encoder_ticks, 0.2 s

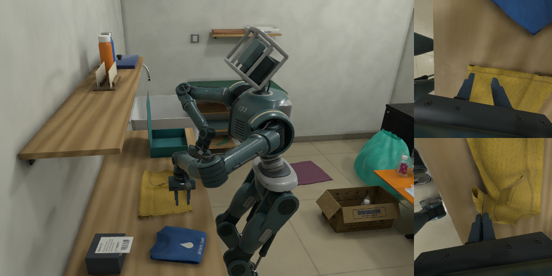R joints 93 29 -125 137 -135 76 30, 323 -105 61, 38 0 -93, 93 0 38, 4. L joints 84 39 -107 113 -103 73 -14, 386 138 47, 0 0 -100, 100 -1 0, 37. Torso joints 406. Base. Camera 438 1266 866, -13 -90 -42, -99 14 0
3103,2375,630,3602,508,2908,2385,4,3004,2493,826,3333,877,2874,1888,37,406,0,0,2048

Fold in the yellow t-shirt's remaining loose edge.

3102,2375,629,3602,508,2908,2385,6,2985,2493,815,3337,851,2860,1901,37,406,0,0,2048
